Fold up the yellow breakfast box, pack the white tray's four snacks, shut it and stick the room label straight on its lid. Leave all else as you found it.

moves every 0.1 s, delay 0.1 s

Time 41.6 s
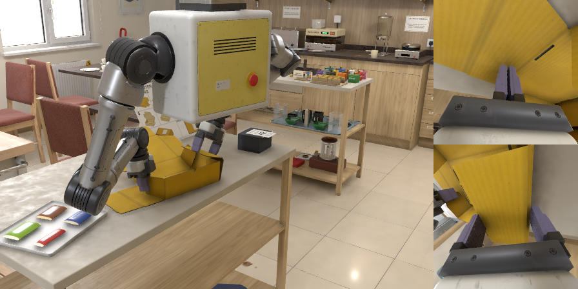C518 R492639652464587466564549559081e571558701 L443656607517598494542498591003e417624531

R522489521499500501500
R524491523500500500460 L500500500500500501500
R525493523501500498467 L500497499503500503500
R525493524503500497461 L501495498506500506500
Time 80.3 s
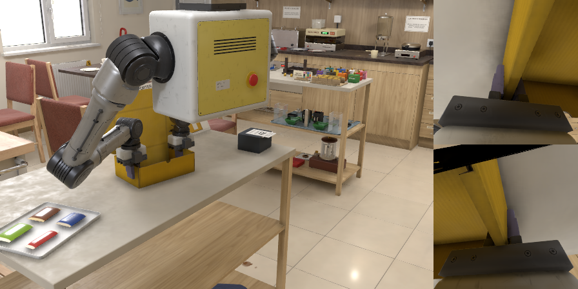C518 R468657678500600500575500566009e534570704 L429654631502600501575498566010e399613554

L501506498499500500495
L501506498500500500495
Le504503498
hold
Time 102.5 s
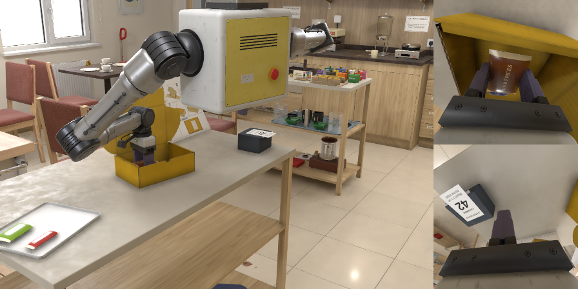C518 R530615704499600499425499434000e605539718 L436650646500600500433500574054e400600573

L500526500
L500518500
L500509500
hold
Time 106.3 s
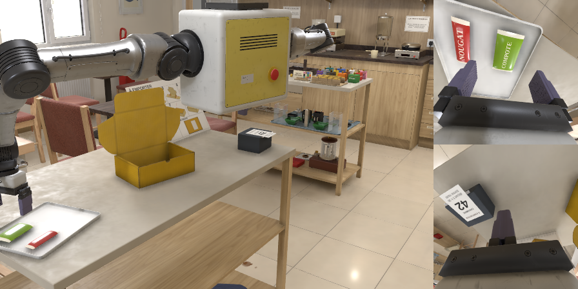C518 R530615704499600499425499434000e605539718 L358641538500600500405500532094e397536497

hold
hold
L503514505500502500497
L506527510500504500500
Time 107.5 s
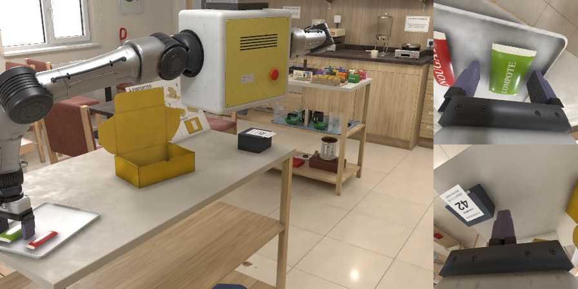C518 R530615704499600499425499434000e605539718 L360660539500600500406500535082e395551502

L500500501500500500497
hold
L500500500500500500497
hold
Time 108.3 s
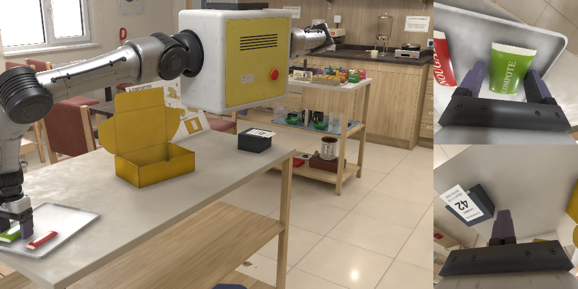C518 R530615704499600499425499434000e605539718 L360660540500600500406500535070e395551502

L500500500500500500497
hold
L500500500500500500497
hold
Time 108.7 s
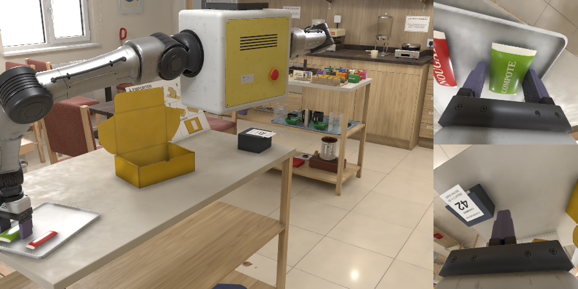C518 R530615704499600499425499434000e605539718 L360660540500600500406500535064e395551502

L500500500500500500497
hold
L500500500500500500497
hold
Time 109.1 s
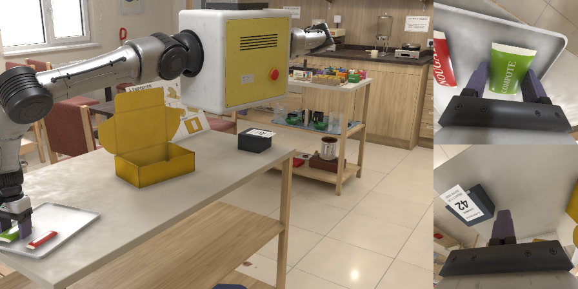C518 R530615704499600499425499434000e605539718 L360660540500600500406500535058e395551502

L500500500500500500497
hold
L500500500500500500497
hold
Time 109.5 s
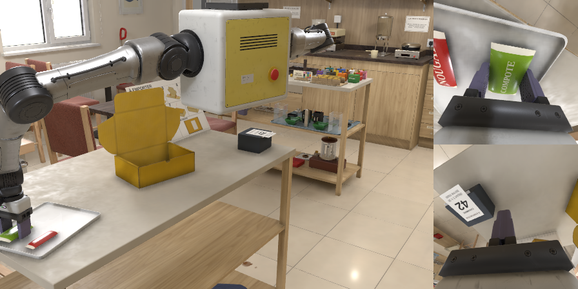C518 R530615704499600499425499434000e605539718 L360660540500600500406500535053e395551502

L500500500500500500497
hold
hold
L500500500500500500497
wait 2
L500482500
L501465501
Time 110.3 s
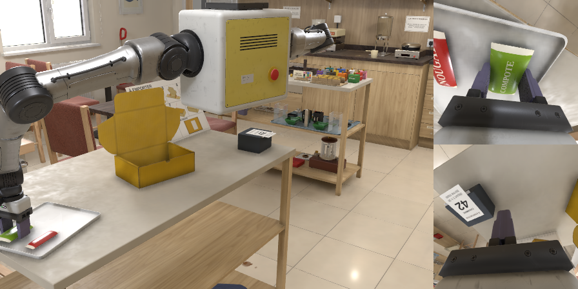C518 R530615704499600499425499434000e605539718 L360660540500600500406500535050e395551502

L504455508500502500500
L513457519500504500500
L524469535500506500500
L532483547500508500500
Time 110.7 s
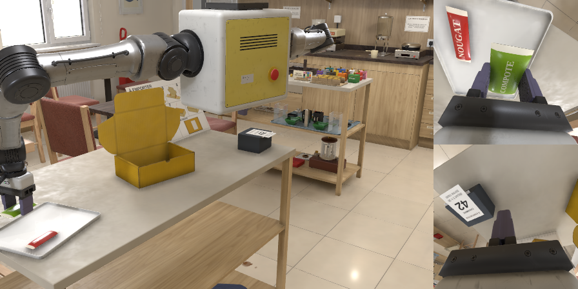C518 R530615704499600499425499434000e605539718 L364642545499600500408500539050e396539498

L537492554500509499500
L538494555500509500500
L537494555500510500500
L538494556500511500500e489534522
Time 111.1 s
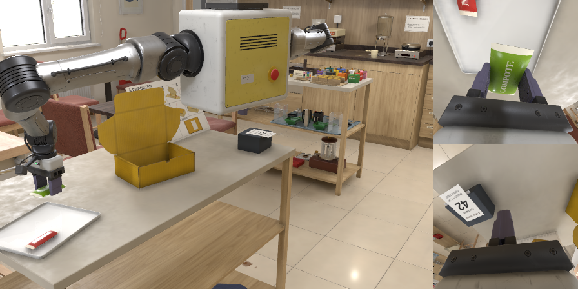C518 R530615704499600499425499434000e605539718 L381638570500600500415500552050e394548503

L537494556500511500500
L537494556500510500500
L538495554500510499500
L538494555500510499500
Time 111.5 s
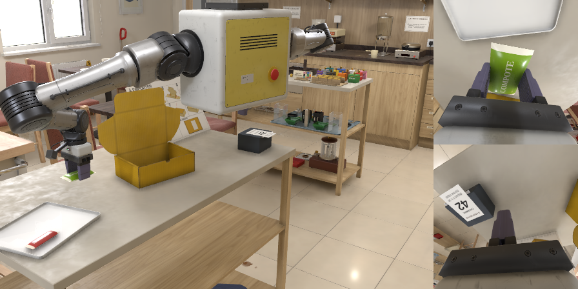C518 R530615704499600499425499434000e605539718 L395636591499600500423500563050e390560512

L538495554500509500500
L540496554501508500500
L542498553501506500500
L542499552500504500500
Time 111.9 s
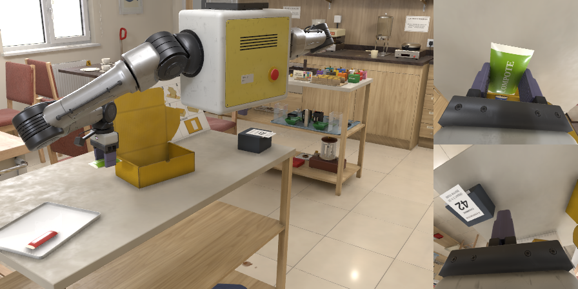C518 R530615704499600500425499434000e605539718 L414634617500600500432500573050e388583539

L543501550
L544502550
L544503550
L544503550
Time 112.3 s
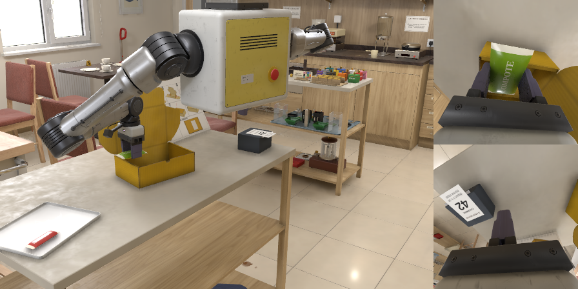C518 R530615704500600500425499434000e605539718 L432635639500600500433500574050e395595566

L545502549
L543502548
L536502541
L527501530
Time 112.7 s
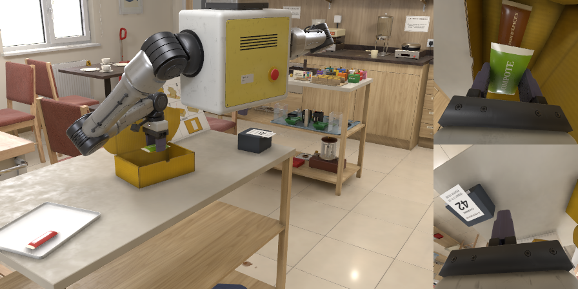C518 R530615704500600500425499434000e605539718 L450636658500600500433500574050e407601590

L515500516
hold
hold
hold
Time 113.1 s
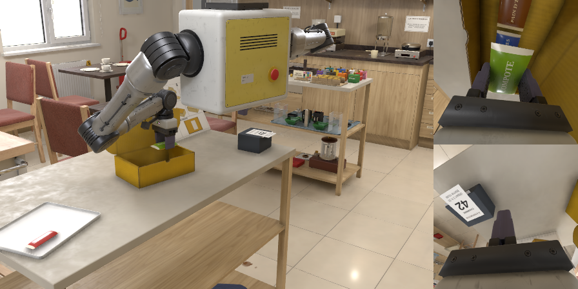C518 R530615704499600499425499434000e605539718 L454636663499600500433500574050e410601595

hold
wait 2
L499500499
hold
hold
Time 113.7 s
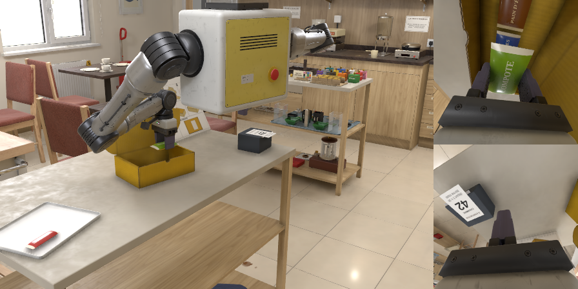C518 R530615704499600499425499434000e605539718 L454636662500600500433500574050e410601595

hold
L500514500
L500528500
L500537499
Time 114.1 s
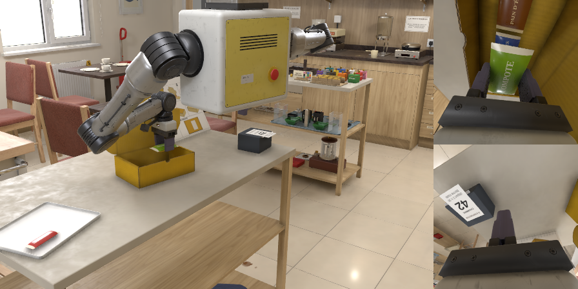C518 R530615704499600499425499434000e605539718 L454640662500600500433500574050e410602594

L499536500
L500531500
L500522500
L500511500
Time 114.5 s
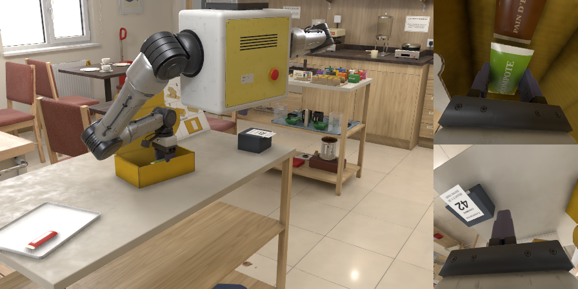C518 R530615704499600499425499434000e605539718 L454654662500600500433500574050e413606591

hold
hold
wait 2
L499500500500500500517
hold
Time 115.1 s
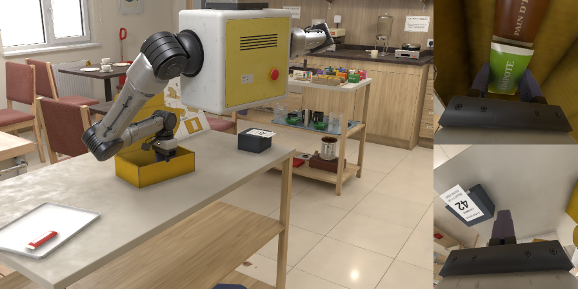C518 R530615704499600499425499434000e605539718 L454656662500600500433500574050e414607591

hold
hold
hold
hold
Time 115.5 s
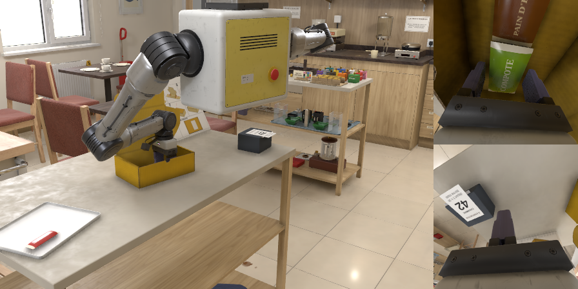C518 R530615704499600499425499434000e605539718 L453656662500600500433500574067e414607591

L500496500
L500481500
L500464500e489488506
L497451496
L492449488
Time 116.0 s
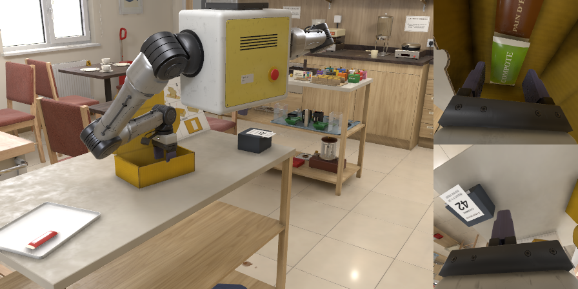C518 R530615704499600499425499434000e605539718 L453645662500600500433500574067e410602592

L481465470
L469484454
L463497444
L463500443500500500497
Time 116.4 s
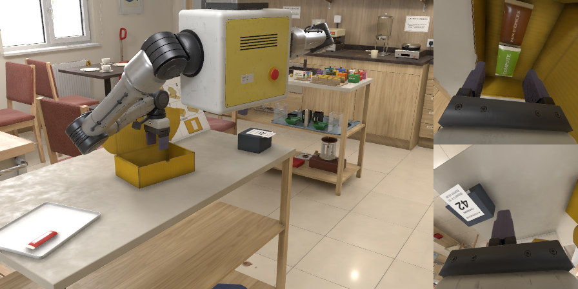C518 R530615704499600499425499434000e605539718 L446633651499600500433499574067e402599583

L463501443
L462502443
L463502443499498500497
L464502443499496500497
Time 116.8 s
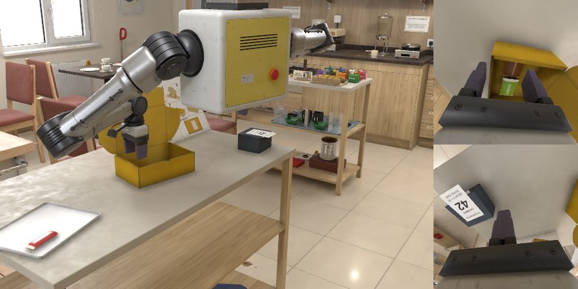C518 R530615704499600499425499434000e605539718 L430633626499600501433499574064e392591554

L465503442500495500497
L467504441500495500497
L470505440500495500497
L471505439500495500500
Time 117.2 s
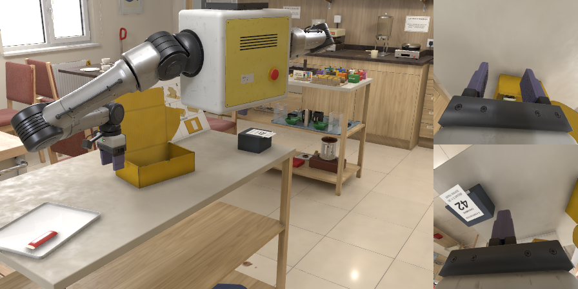C518 R530615704499600499425499434000e605539718 L415634602500600500429499570058e389575525

L473506438499494500500
L473506438499494500500
L473506439500494500500
L473506438500494500500
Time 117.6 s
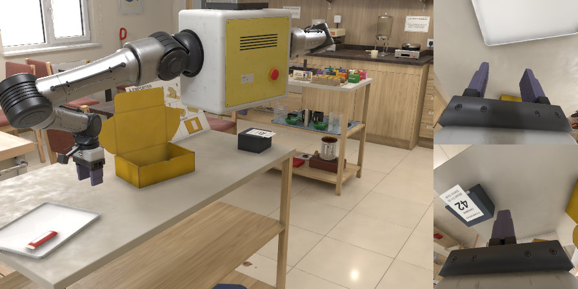C518 R530615704499600499425499434000e605539718 L403637576500600500423500564057e394552504

L474506438500495500500
L473506439500495500500
L473506439500495500500
L474506441500495500500
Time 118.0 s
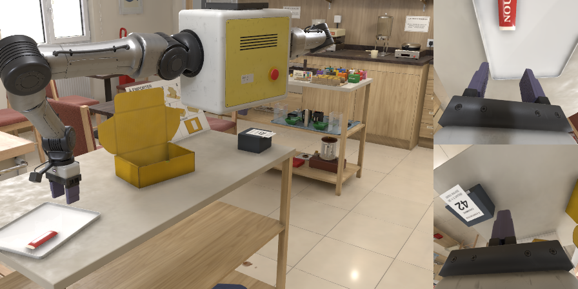C518 R530615704499600499425499434000e605539718 L392639549500600500418500558057e399531496

L478505449e506483497
L483504462500498500500e504491498
L491502479e502496499
Le501499499
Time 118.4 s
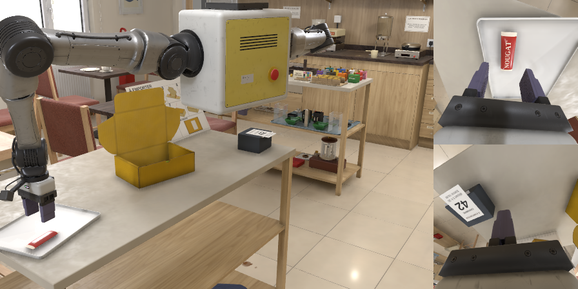C518 R530615704499600499425499434000e605539718 L382641528500600500415500553057e401523495

hold
hold
hold
hold
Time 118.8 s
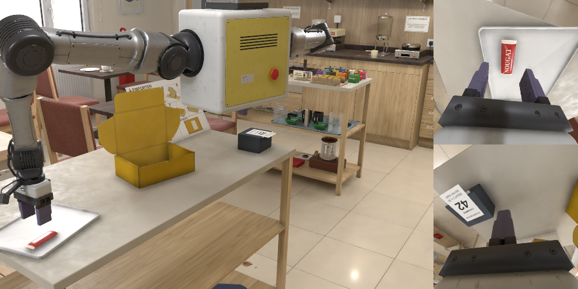C518 R530615704499600499425499434000e605539718 L382641526500600500415500553057e402522494

hold
L501500501
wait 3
L501514506500495500497
L502527510500490500500
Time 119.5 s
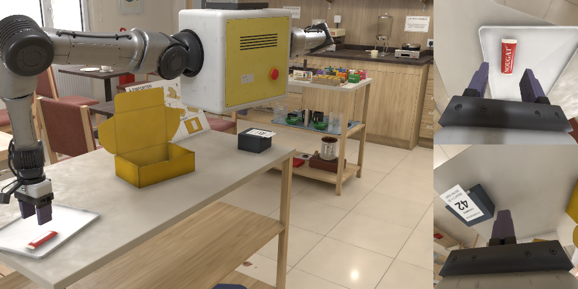C518 R530615704499600499425499434000e605539718 L382641526500600500415500553057e402522494

L502534511500491500500
L501532506500494500500
L500529503500496500500
L500523501500498500497
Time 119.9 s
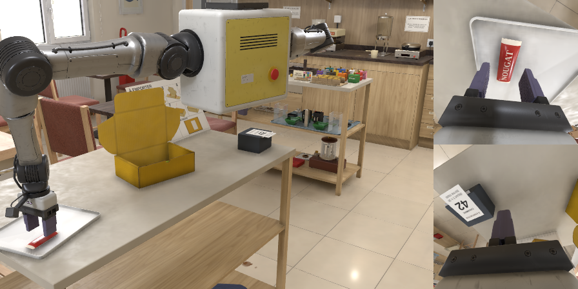C518 R530615704499600499425499434000e605539718 L383654530500600500410500543054e398535496

L500513500
L500504499500501501497
hold
L500499500500500500497
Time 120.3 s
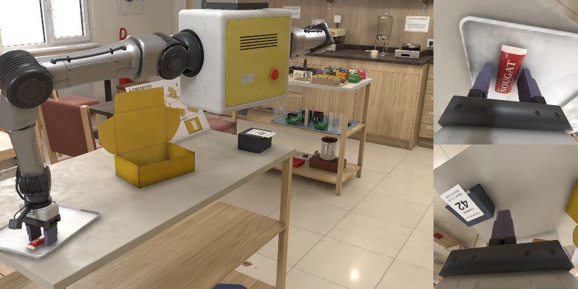C518 R530615704499600499425499434000e605539718 L383660530500600500409500541048e398541497

hold
L500500500500500500497
hold
L500500500499500500497
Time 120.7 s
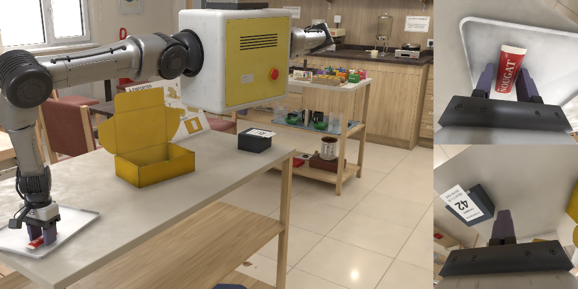C518 R530615704499600499425499434000e605539718 L383660530500600500409499542042e398541497

hold
L500500500500500500497
L500500500
L500500500500500500497
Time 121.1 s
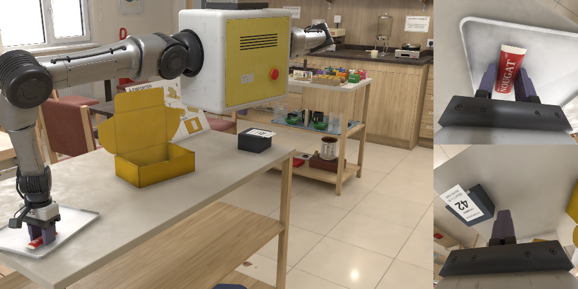C518 R530615704499600499425499434000e605539718 L383660530500600500409500542036e398541497

hold
L500500500500500500497
hold
L500500500500500500497
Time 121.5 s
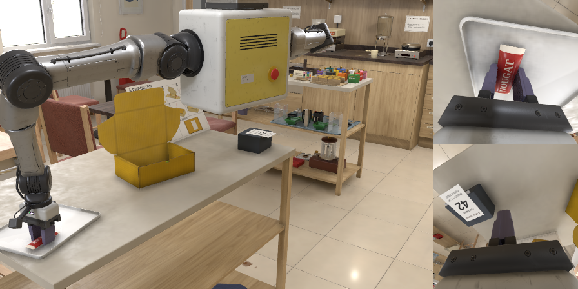C518 R530615704499600499425499434000e605539718 L383660530500600500409500542030e398541497

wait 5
L500500499
hold
hold
hold
L500483500
L501465502
L503455509500502500500
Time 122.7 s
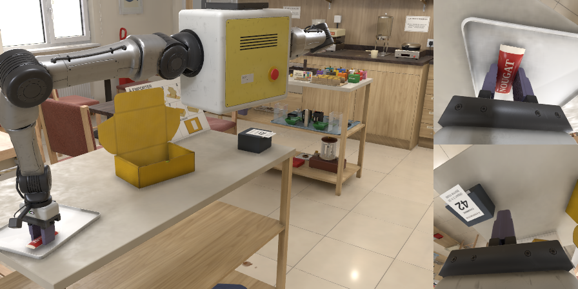C518 R530615704499600499425499434000e605539718 L383658530500600500409500542030e398539497

L509458521500505500500
L517470539500508500500
L523483553500509499500
L527491561501510499500
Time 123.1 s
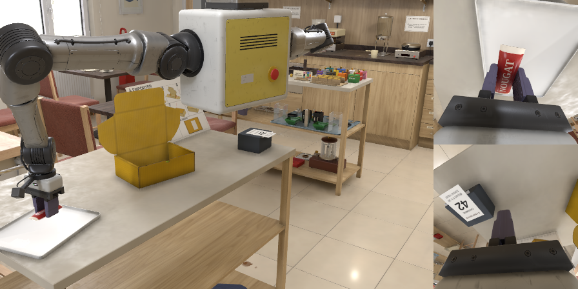C518 R530615704499600499425499434000e605539718 L386641539499600499412500547030e400527495

L527493562501510500500
L527494562500511500500
L527494562500511500500
L527494562500510500500
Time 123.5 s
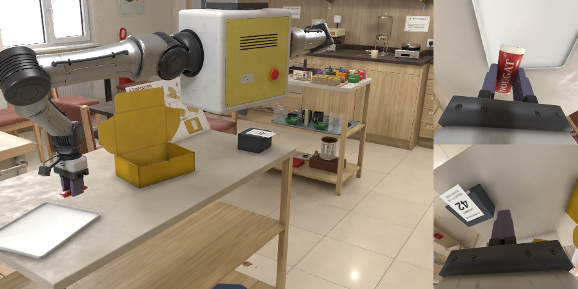C518 R530615704499600499425499434000e605539718 L398638565500600500420500560030e396542499

L526494561500510500500e487555538
L527494562500509500500
L527495561500508500500
L528497561500505500500
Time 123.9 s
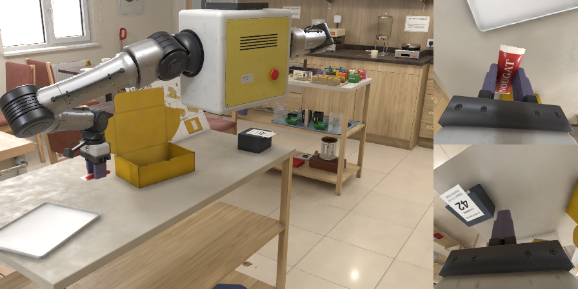C518 R530615704499600499425499434000e605539718 L409635591500600500430500571030e391566515

L528499561
L529500561501501500500
L530502560
L529503560
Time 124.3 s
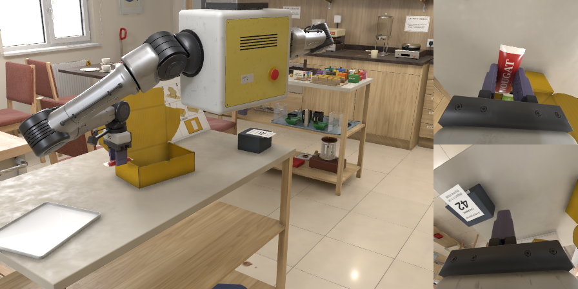C518 R530615704500600500425499434000e605539718 L421634617500600500433500575030e390586541

L528503558
L525503549
L519502537
L510501520
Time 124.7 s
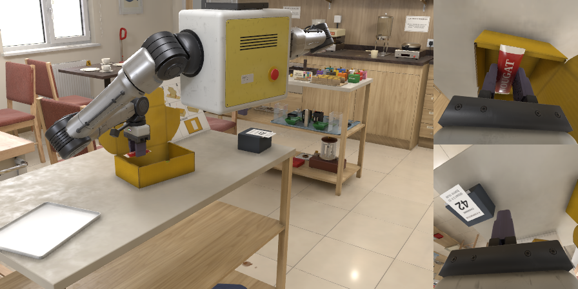C518 R530615704500600500425499434000e605539718 L433635641500600500434500575030e396597568

L503500507
hold
hold
L500514500
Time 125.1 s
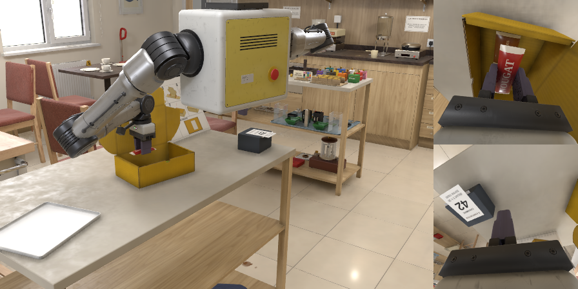C518 R530615704499600499425499434000e605539718 L436636646500600500434499575030e398598574

L500529500
L501537499
L500536500
L499530500500500500500
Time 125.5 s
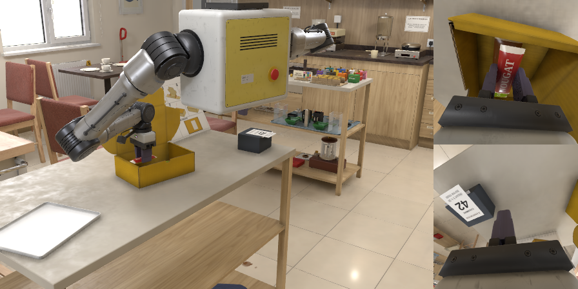C518 R530615704499600499425499434000e605539718 L436648646500600500434500575030e402602572

L500522500
L500511500
hold
hold
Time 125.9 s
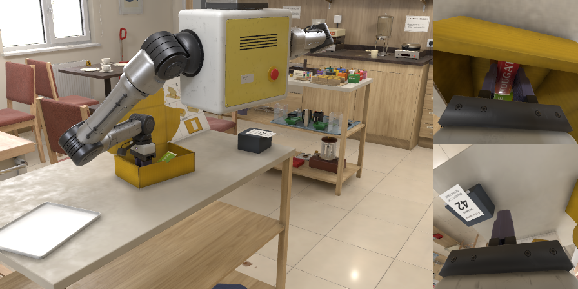C518 R530615704499600499425499434000e605539718 L436655646500600500433500575030e403603571

hold
L500500500
R497498499 L500500500500500500517
R483490495499500502500
